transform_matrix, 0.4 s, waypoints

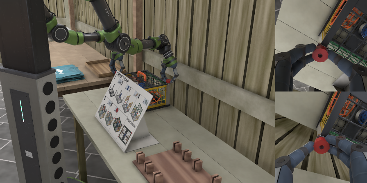R 574 -413 953, 1 4 -100, 6 100 4, 20, tips 0 -20 146, 12 17 146, -12 18 145. L 554 -55 954, 1 3 -100, -15 -99 -3, 20, tips 0 19 145, 12 -18 146, -12 -18 146. Base. Camera -1006 -1081 1582, 81 45 -38, 49 -87 0
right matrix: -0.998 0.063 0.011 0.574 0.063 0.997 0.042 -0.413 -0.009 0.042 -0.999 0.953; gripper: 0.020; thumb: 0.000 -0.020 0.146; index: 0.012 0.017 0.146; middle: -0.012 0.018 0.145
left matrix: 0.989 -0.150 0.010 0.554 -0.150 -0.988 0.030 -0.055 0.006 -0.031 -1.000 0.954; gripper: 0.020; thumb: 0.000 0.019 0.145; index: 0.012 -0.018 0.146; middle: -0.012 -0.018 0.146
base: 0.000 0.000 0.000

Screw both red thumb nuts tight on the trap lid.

right matrix: -0.482 0.876 0.030 0.574 0.876 0.481 0.018 -0.413 0.001 0.034 -0.999 0.953; gripper: 0.006; thumb: 0.000 -0.008 0.141; index: 0.012 0.010 0.144; middle: -0.012 0.009 0.143
left matrix: 0.610 -0.793 0.021 0.554 -0.793 -0.609 0.014 -0.054 0.002 -0.025 -1.000 0.953; gripper: 0.005; thumb: 0.000 0.007 0.141; index: 0.012 -0.010 0.143; middle: -0.012 -0.009 0.143
